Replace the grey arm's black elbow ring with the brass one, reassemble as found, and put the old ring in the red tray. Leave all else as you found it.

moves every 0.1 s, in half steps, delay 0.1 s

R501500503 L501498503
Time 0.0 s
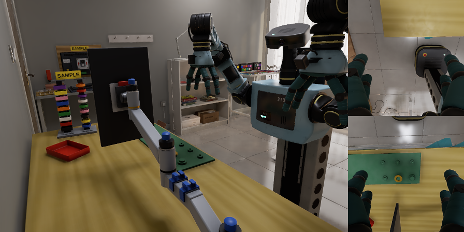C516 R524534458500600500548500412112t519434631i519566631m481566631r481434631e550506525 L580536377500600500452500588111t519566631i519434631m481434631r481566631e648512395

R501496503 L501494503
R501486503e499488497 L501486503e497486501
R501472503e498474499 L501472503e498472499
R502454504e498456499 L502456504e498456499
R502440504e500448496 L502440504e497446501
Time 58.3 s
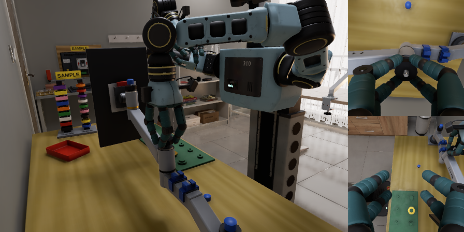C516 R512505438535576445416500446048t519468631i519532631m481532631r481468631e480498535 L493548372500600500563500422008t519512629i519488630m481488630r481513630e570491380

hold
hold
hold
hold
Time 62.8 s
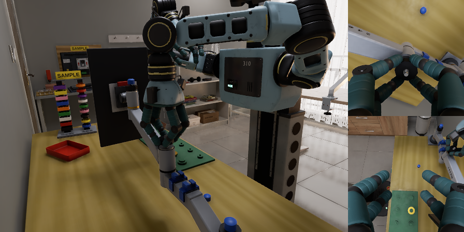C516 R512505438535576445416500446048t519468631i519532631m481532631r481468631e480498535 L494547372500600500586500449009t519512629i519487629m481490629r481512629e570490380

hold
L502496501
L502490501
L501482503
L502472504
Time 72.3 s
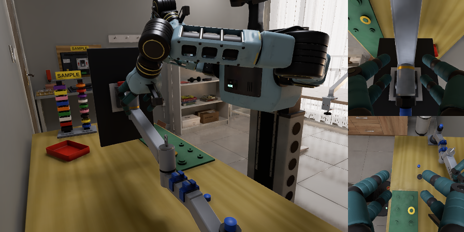C516 R512505438535576445416500446048t519468631i519532631m481532631r481468631e480498535 L473535408467574558413500450047t519532631i519468631m481468631r481532631e567505376

L493524519
L493526522
L494522517500498500500
L496518514
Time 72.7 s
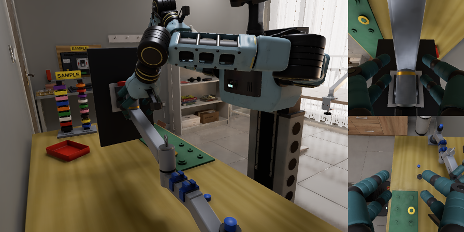C516 R512505438535576445416500446048t519468631i519532631m481532631r481468631e480498535 L472539411467574558413500450047t519532631i519468631m481468631r481532631e566506376

hold
hold
hold
hold
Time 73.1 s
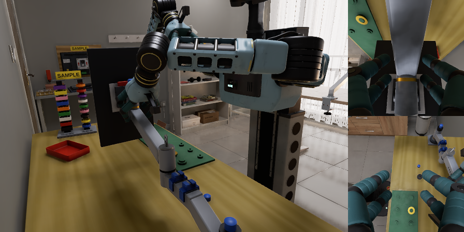C516 R512505438535576445416500446048t519468631i519532631m481532631r481468631e480498535 L471541412466574558414500450047t519532631i519468631m481468631r481532631e566507377

Lt500494500i500506500m500506500r500494500
Lt500488500i500512500m500512500r500488500
Lt500488500i500512500m500512500r500488500
Lt500498500i500502500m500502500r500498500
Lt500492497i500513495m500514495r500486495
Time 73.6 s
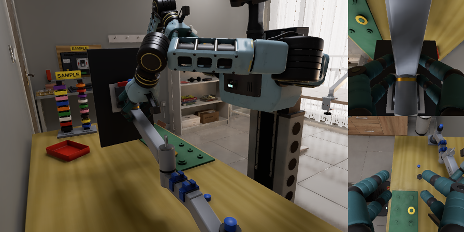C516 R512505438535576445416500446048t519468631i519532631m481532631r481468631e480498535 L471541412466574558414500449029t519523631i519477631m481476631r481524631e566507377

Lt500480491i500531484m500533484r500468484
Lt500470483i500544471m500545471r500455470
Lt500471485
Li500542473r500457472
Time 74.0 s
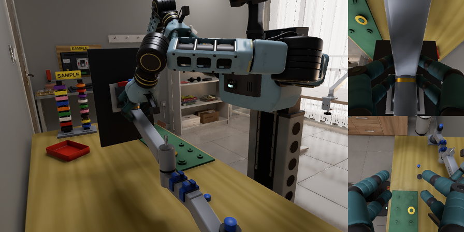C516 R512505438535576445416500446048t519468631i519532631m481532631r481468631e480498535 L470542412467574558414500450025t519520629i519479630m481478630r481521630e566507377

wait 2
L504496500499500502500
L503494499497500501500
L504490498
L505486496497500498500
L507484497
L507480497496500500500
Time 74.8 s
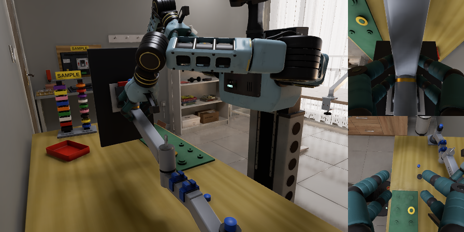C516 R512505438535576445416500446048t519468631i519532631m481532631r481468631e480498535 L470541412467575557413500450025t519520629i519479630m481478630r481522630e565507377

L507478497496498500500
L507474497496500500500
L507468497496500500500
L508464498
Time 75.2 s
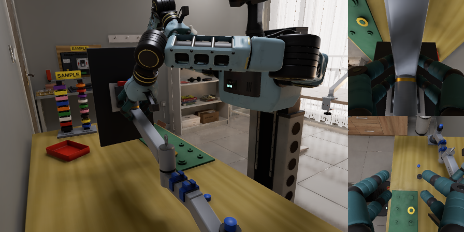C516 R512505438535576445416500446048t519468631i519532631m481532631r481468631e480498535 L470541412468577556414501450025t519520629i519479630m481478630r481521630e565506377

L508460498
L508458498
L509446496
L508446495
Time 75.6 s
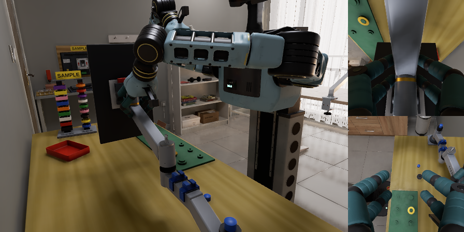C516 R512505438535576445416500446048t519468631i519532631m481532631r481468631e480498535 L470538412468577555413501450025t519520629i519479630m481478630r481521630e565504378

L508446495501498503500
L507452497
L508458498502500504500
L508464495
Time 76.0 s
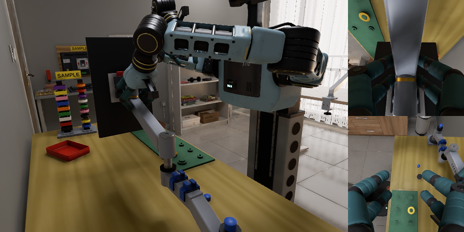C516 R512505438535575445416500446048t519468631i519532631m481532631r481468631e480498535 L470533412468577556414500449025t519520629i519479630m481478630r481521630e565502378

hold
L508476495
hold
hold
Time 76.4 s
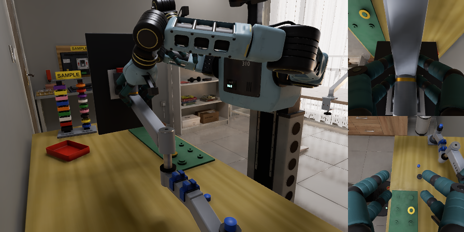C516 R512505438535575445416500446048t519468631i519532631m481532631r481468631e480498535 L470531412467576556414500450025t519520629i519479630m481478630r481521630e565502379

L508480495
L508478495
L508474495
L508468495
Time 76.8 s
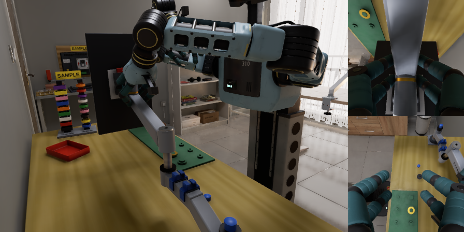C516 R512505438535575445416500446048t519468631i519532631m481532631r481468631e480498535 L470530412468576556413500450025t519520629i519479630m481478630r481521630e565502379

L508462498
L508454498
L508448498
L507444500
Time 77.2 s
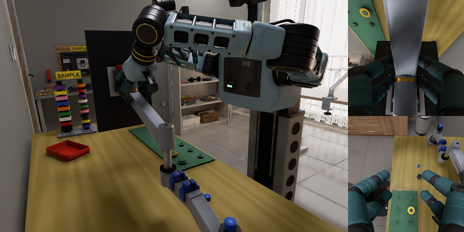C516 R512505438535576445416500446048t519468631i519532631m481532631r481468631e480498535 L470528412467576556414500450025t519520629i519479630m481478630r481521630e565501379

L507440493502498501500
R506498502 L510440488502496501500e500478512
L511442479502492501500e505478508
L514446471501488503500e509482501
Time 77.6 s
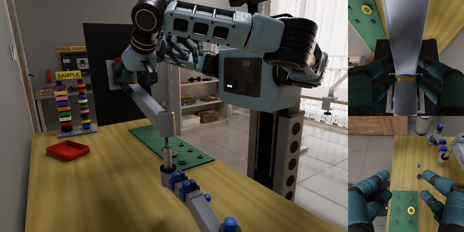C516 R512505438535576445416500446048t519468631i519532631m481532631r481468631e480498535 L471521411467576556414500449025t519520629i519479630m481478630r481522630e564498381

L516450460502484504500e516486493
L518456450502482504500e525490490
L521462437504476505500e530492483
L524468428505474503500i500543472m500534477r500465476e533496481
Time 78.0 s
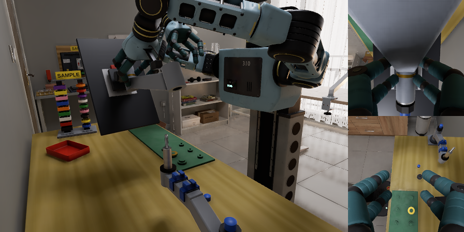C516 R512505438535576445416500446048t519468631i519532631m481532631r481468631e480498535 L472515405463576553418500443025t519520629i519479630m481486628r481514628e566495380

L526466422506472506500m500522485r500476483e538498477
R506498502 L528470418504470505500e540500478
R503502492500502500500 L526474417504470505500e536502480
R498508477498504499500 L525474416504470505500e534502484
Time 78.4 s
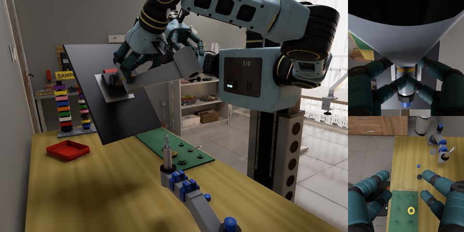C516 R512505437535576445416500446048t519468631i519532631m481532631r481468631e480498535 L475512393455576547427500431025t519520629i519479631m481495624r481505624e572494377

R489518453497510501500 L525474416504470505500e530500486
R484526428496514500500 L525474416504470505500e529502488
R478536403496518500500 L526474417503468507500e532500487
R474542384494520498500 L526474417503468507500e526500488
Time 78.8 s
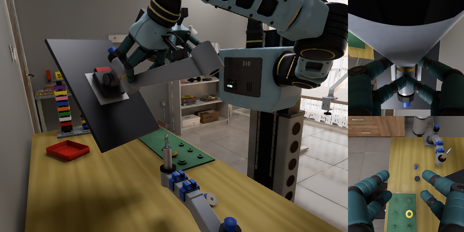C516 R510507431533575443414500450048t519468631i519532631m481532631r481468631e480498531 L477510379448575540439500420025t519520629i519479631m481495624r481505624e577494374

R471546373493524500500 L526472417503468507500e523498491
R470548368491526499500 L526472417503470507500e518498495
R468550367491526499500 L526472422503470507500e515498495
R468550367491526499500 L524472425503472507500e511498498
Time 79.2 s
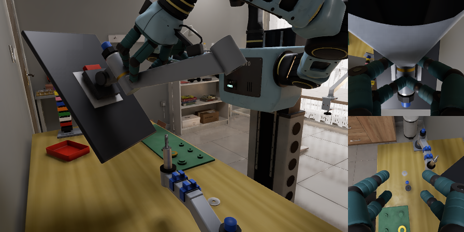C516 R505514411528573438408501460048t519468631i519532631m481532631r481468631e482499518 L480508365441575530454500411025t519520629i519479631m481495624r481505624e582493372

R468548367491526499500 L522472431501474506500e507498500
R467548368491526499500 L521474440501476506500e503498499
R470550375493524500500 L519478451501480506500e500500500
R472552388492522502500 L517480461501482506500e500502500
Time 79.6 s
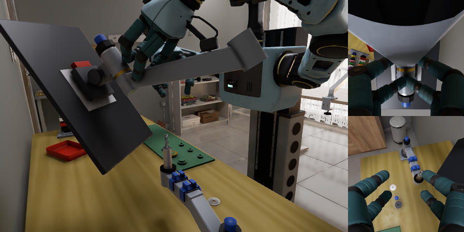C516 R500522389520571433404501472048t519468631i519532631m481532631r481468631e488502502 L483505353436574522467500406025t519520629i519479631m481495624r481505624e583493372

R479556409492518502500 L513482472501488506500e499504502
R485558434494516501500 L511482483501490506500e497500501
R491558461 Le497500501
R496552483
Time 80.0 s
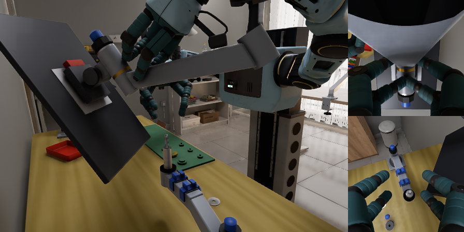C516 R495531372514569429402501482048t519468631i519532631m481532631r481468631e497506488 L485504346435574517475500403025t519520629i519479631m481495624r481505624e584492372

R499542497 L507486504
R501530503 L506486506502500508500
hold
hold
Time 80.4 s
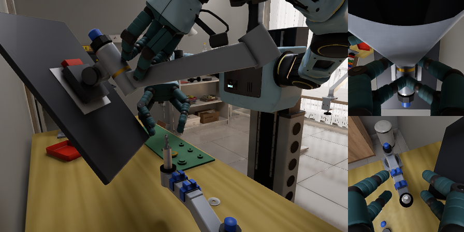C516 R494539369512569428401500484048t519468631i519532631m481532631r481468631e499510485 L485504346434574516476500403025t519520629i519479631m481495624r481505624e584492372

R505500508
hold
hold
hold
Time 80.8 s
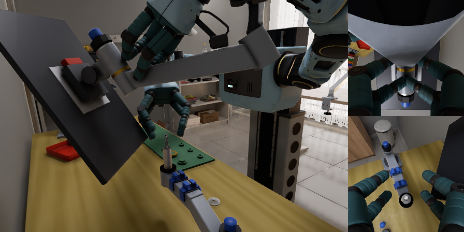C516 R494540369512569428401500484048t519468631i519532631m481532631r481468631e498511485 L485504346433573516476500403025t519520629i519479631m481495624r481505624e584493372

hold
L506488506500500507500
R505494508
R505492510
L508486505
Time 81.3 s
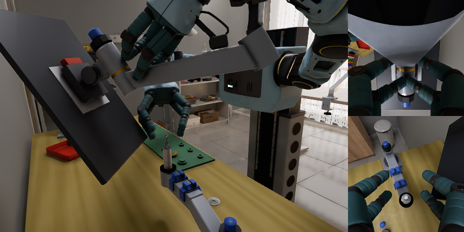C516 R494540369512569428401500484048t519468631i519532631m481532631r481468631e498511485 L484504346433572516476500403025t519520629i519479631m481495624r481505624e584493372

R505494510
hold
hold
hold
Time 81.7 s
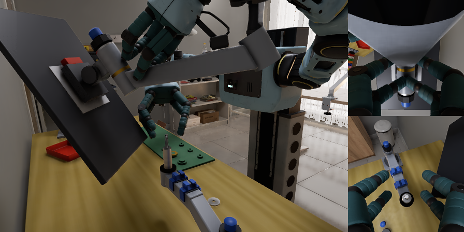C516 R495540370512569428401500484048t519468631i519532631m481532631r481468631e498510486 L485504346433572516476500403025t519520629i519479631m481495624r481505624e585493372

hold
L506486506502500508500
hold
L507488507502500511500
L507488507501500513500
L507488507502500515500
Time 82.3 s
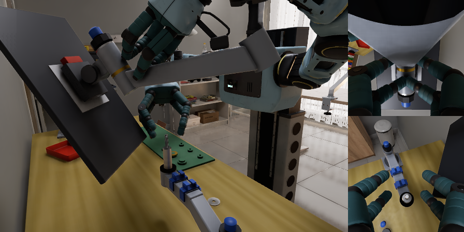C516 R495540370512569428401500484048t519468631i519532631m481532631r481468631e498510486 L485504345432571517476500403025t519520629i519479631m481495624r481505624e585493371

L508486505503500518500
L510486506504500519500
L511486505505500522500
L511486505505500522500
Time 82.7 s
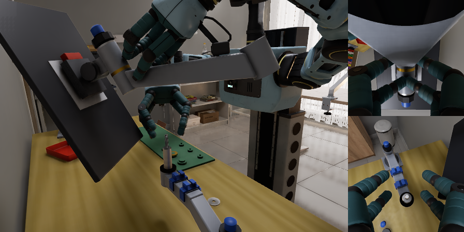C516 R495540370512569428401500484048t519468631i519532631m481532631r481468631e498510486 L485504346428567517477500403025t519520629i519479631m481495624r481505624e589495370

L511488505504502524500
L510488506504502524500
L508488505506500525500
L508488505506500525500
